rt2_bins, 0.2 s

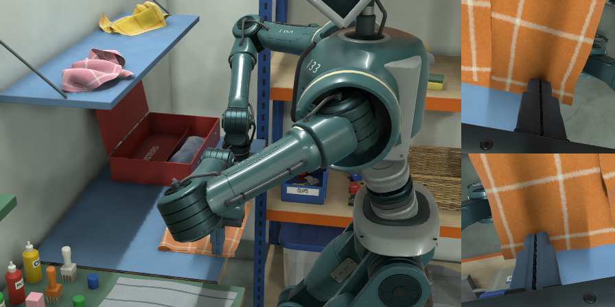R 307 -129 14, 0 0 -100, 100 1 0, 1. L 306 104 14, 1 0 -100, -100 0 -1, 0. Base. Camera 58 1268 799, 17 -89 -42, -98 -19 0

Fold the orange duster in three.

0 128 128 131 128 124 128 235 127 128 132 127 124 128 234 128 128 128
